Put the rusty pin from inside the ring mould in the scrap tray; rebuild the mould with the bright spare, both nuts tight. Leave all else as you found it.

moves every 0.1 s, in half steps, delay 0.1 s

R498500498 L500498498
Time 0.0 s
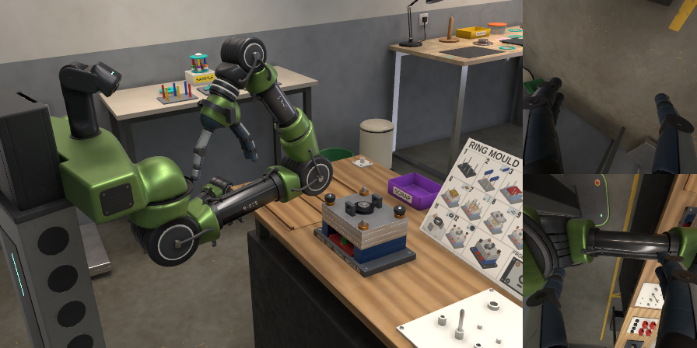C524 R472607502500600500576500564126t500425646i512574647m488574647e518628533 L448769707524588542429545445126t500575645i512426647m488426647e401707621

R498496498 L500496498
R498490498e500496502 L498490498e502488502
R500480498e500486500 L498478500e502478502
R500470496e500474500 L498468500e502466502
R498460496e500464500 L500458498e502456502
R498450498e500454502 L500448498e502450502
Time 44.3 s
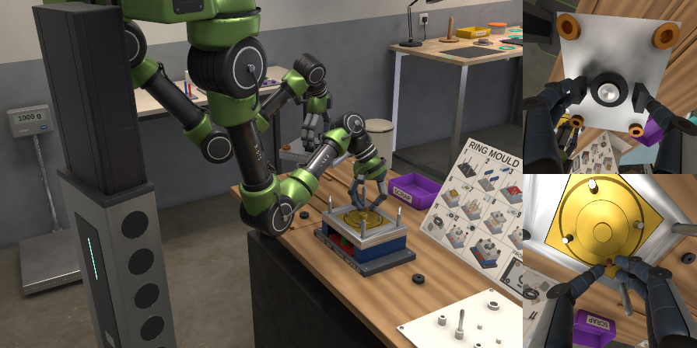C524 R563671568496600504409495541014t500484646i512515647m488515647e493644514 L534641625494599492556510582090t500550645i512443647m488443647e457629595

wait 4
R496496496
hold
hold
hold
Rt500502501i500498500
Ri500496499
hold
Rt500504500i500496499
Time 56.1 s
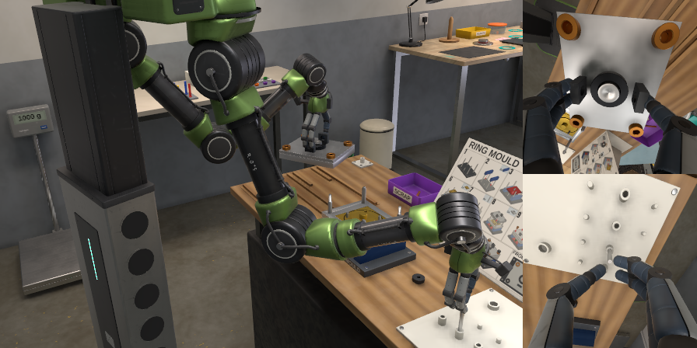C524 R592674462499600499431499428011t500486644i512513646m488514646e505642484 L534641625494599492556510582090t500550645i512443647m488443647e457629595

R496524498500502498500
R496516498i500502501m500501501
hold
hold
hold
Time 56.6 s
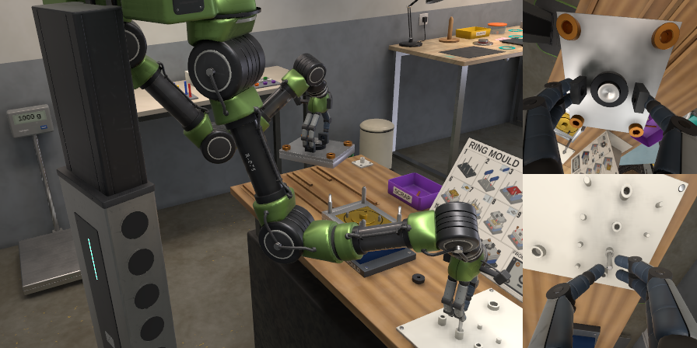C524 R592678462500600499430499428014t500484645i512515647m488515647e503642485 L534641625494599492556510582090t500550645i512443647m488443647e457629595

Rt500502501i500498500
Ri500496499
hold
Rt500503500i500496499
Rt500504500i500496499
hold
Rt500503499i500497499
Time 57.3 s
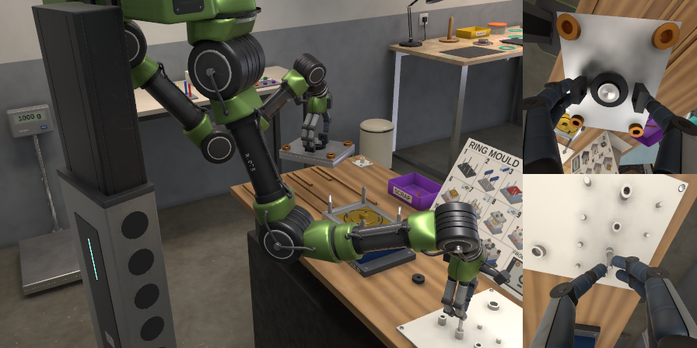C524 R592678462500600499430499428008t500487646i512510646m488515647e503642485 L534641625494599492556510582090t500550645i512443647m488443647e457629595

Ri500497499
Rt500504499i500497499
Rt500505498i500497499
Rt500505499i500497499
hold
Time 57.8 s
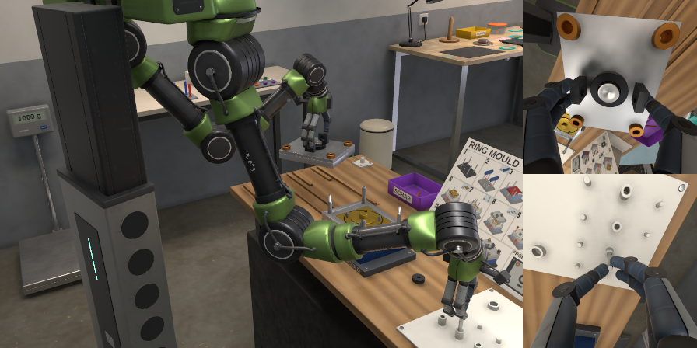C524 R592678462500600499430499428004t500491645i512509645m488515647e503642485 L534641625494599492556510582090t500550645i512443647m488443647e457629595

Ri500496499
hold
R496484500
R496462500
R494440506
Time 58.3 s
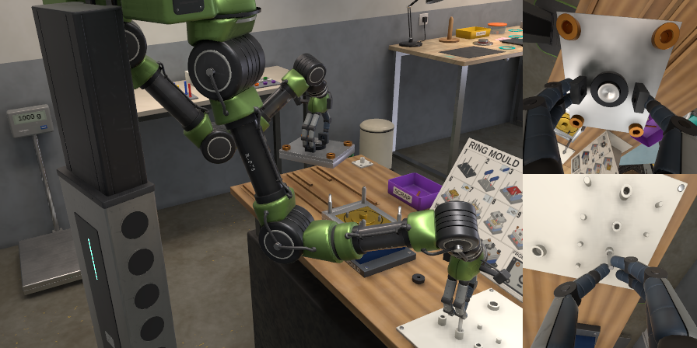C524 R592676462500600499430499428004t500492646i512509646m488515647e504642484 L534641625494599492556510582090t500550645i512443647m488443647e457629595

R489428519500498500500
R481424549500496500500
R471424588500496500500
R459430624500494500500
R452438645502494500500
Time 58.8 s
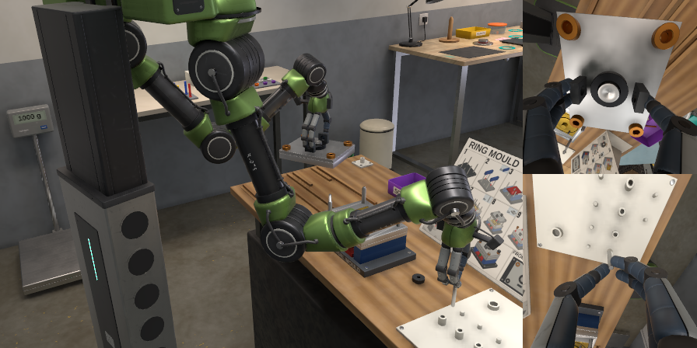C524 R589661475500600498432499427003t500492646i512509646m488515647e503643488 L534641625494599492556510582090t500550645i512443647m488443647e457629595

R448446653502492500500
R448454655502492500500
R446460657502492500500
R447466659502492502500
R447472661502492502500
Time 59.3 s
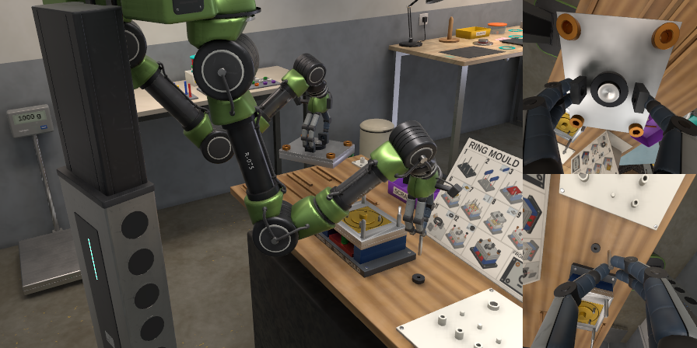C524 R579651509500600498436499423003t500492646i512509646m488515647e497645497 L534641625494599492556510582090t500550645i512443647m488443647e457629595

R447476661502492500500
R445480661502492500500
R443484661502492500500
R443494661502492500500
R445504661502492500500
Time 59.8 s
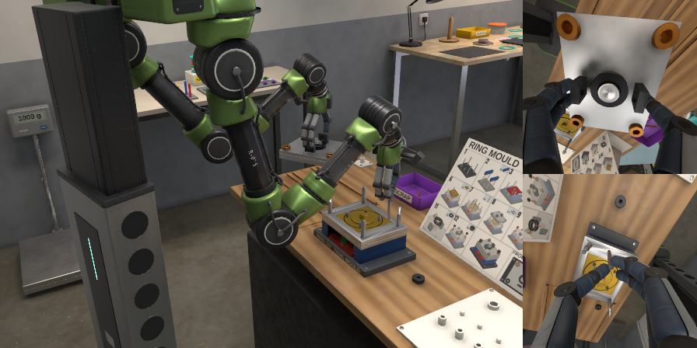C524 R568648545500600498441498419003t500492646i512509646m488515647e495645505 L534641625494599492556510582090t500550645i512443647m488443647e457629595

R450520643502494500500
R458536612502496500500
R472540572502496500500
R484528535
hold
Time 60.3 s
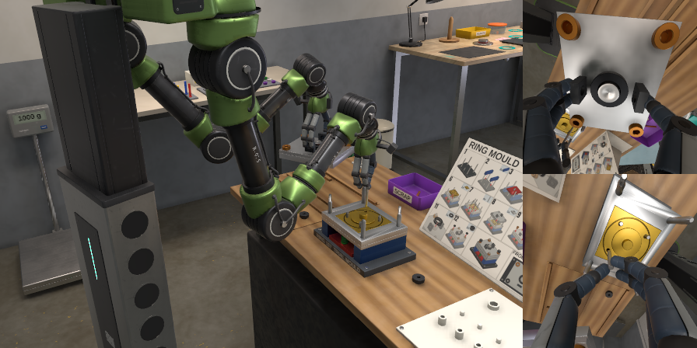C524 R561654568500600498444498417003t500492646i512509646m488515647e493645510 L534641625494599492556510582090t500550645i512443647m488443647e457629595

hold
hold
hold
R498500498494500498500
R498504500488500499500
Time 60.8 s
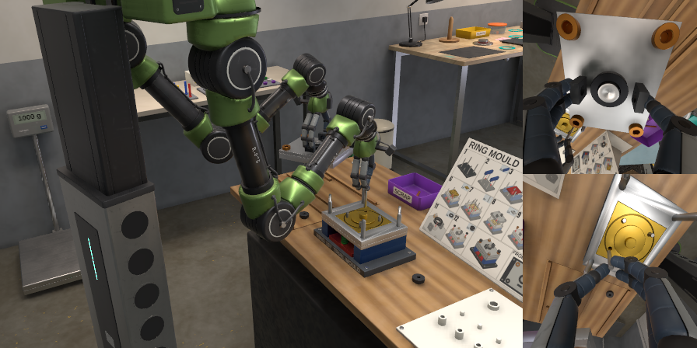C524 R561655568500600498444498417003t500492646i512509646m488515647e493645510 L534641625494599492556510582090t500550645i512443647m488443647e457629595

R498508500
R498512500
R498514498
R496514498
R496510496
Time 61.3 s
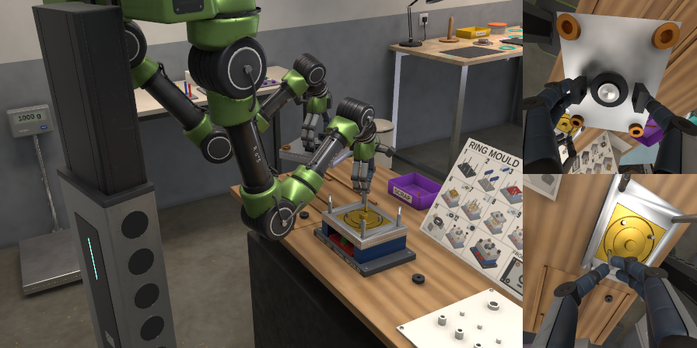C524 R562658568500600493444495417003t500492646i512509646m488515647e493645510 L534641625494599492556510582090t500550645i512443647m488443647e457629595

hold
hold
hold
R496514500
R496530498
R496542498
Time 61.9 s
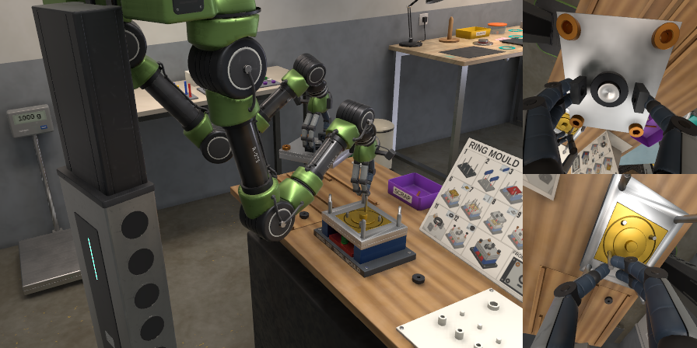C524 R562659568500600493444495417003t500492646i512509646m488515647e492645510 L534641625494599492556510582090t500550645i512443647m488443647e457629595

R496544498
R496544498
R496542498
R498528498500500498500
hold
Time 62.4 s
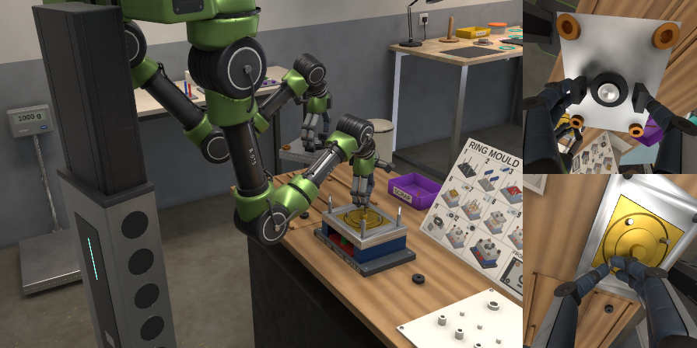C524 R562670568500600493444494417003t500492646i512509646m488515647e488646507 L534641625494599492556510582090t500550645i512443647m488443647e457629595

R496502498
hold
hold
hold
Rt500499500i500498499
R496494498t500501500i500499500
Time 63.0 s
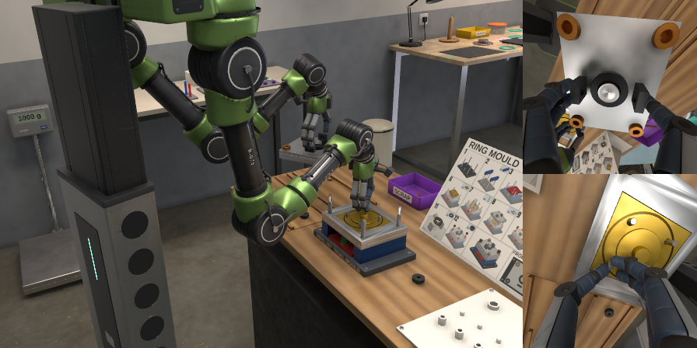C524 R562671568501600493444495417003t500492646i512509646m488515647e488646506 L534641625494599492556510582090t500550645i512443647m488443647e457629595

Rt500499500i500502500m500502500
R498492498t500498500i500503500m500503500 L500484494
R498476498t500496500i500504500m500505500 L510482465500506498500
R498458494t500489500i500508500m500508500 L524480431500514498500
R499440476t500484499i500514500m500513500 L533480406500520498500
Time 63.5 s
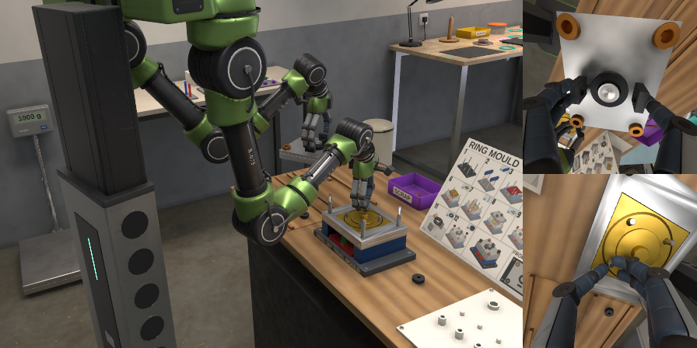C524 R562669568501600493444495417010t500488646i512513646m488518647e489646507 L535641623494600492557510581090t500550645i512443647m488443647e457629593

R501434450502500500500m500509500 L536480396500522500500
R510440417m500504500 L536480396500524500500
R518454393504500500500m500499500 L536482396500524500500
R527474378504500502500t500499500 L536482398500522498500
R535490374504500502500 L536482398500522498500
